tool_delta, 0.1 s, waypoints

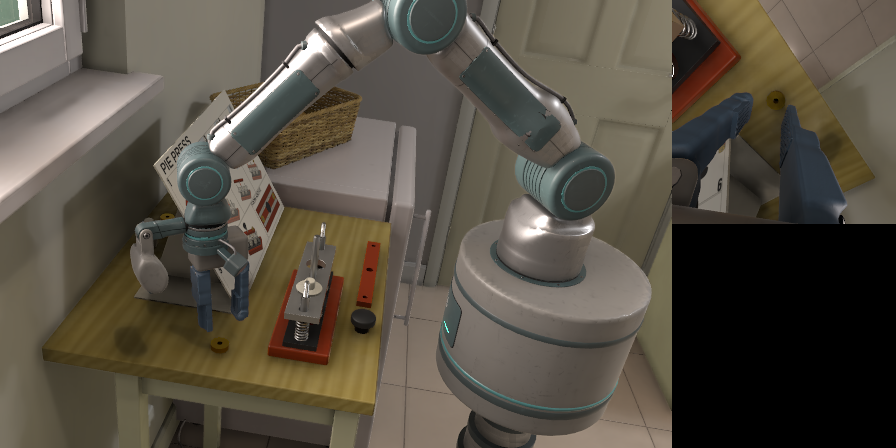R -128 649 845, 6 100 -5, -87 3 -49, 39. Base. Camera 710, 5 47 88, 99 -11 0

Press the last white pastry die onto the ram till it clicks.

R485497489517490512500 B500500500
